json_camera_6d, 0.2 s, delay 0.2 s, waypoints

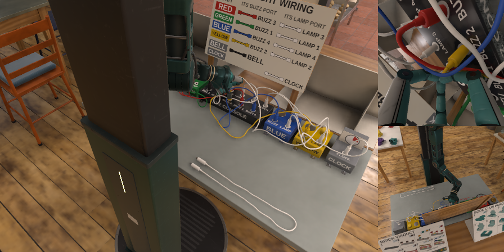R 183 -175 1181, 52 14 84, -85 -2 53, 1, tips 0 -10 137, 5 3 134, -9 5 137. Base. Camera 781, 1 -71 -70
{"arm": {"position": [0.183, -0.175, 1.181], "rotation": [-0.085, 0.991, -0.107, -0.848, -0.016, 0.531], "gripper": 0.001, "thumb": [0.000, -0.010, 0.137], "index": [0.005, 0.003, 0.134], "middle": [-0.009, 0.005, 0.137]}, "base": [0.000, 0.000, 0.000]}

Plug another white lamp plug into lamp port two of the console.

{"arm": {"position": [0.182, -0.178, 1.177], "rotation": [-0.090, 0.989, -0.118, -0.850, -0.015, 0.527], "gripper": 0.011, "thumb": [0.000, -0.019, 0.136], "index": [0.017, 0.010, 0.136], "middle": [-0.016, 0.009, 0.136]}, "base": [0.000, 0.000, 0.000]}
